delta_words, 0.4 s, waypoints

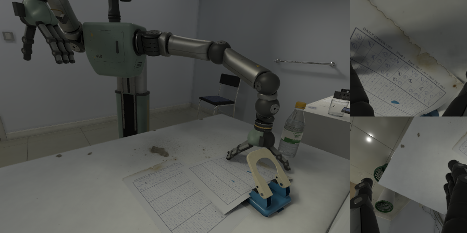R -394 31 571, 0 100 0, 96 0 -27, 126, tips 0 -75 145, 23 74 147, 0 74 147, -23 74 147. L 334 395 586, 2 100 -4, 91 -4 -41, 126, tips 0 103 125, 23 -104 128, 0 -102 129, -23 -102 129. Camera 1206, 2 34 94, 100 -5 0

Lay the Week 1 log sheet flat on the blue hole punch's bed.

R right 0 tipaway 0 L right 5 down 3 near 15 tipnear 1 cw 2 tipright 1t500500500i500503499m500501501r500502501
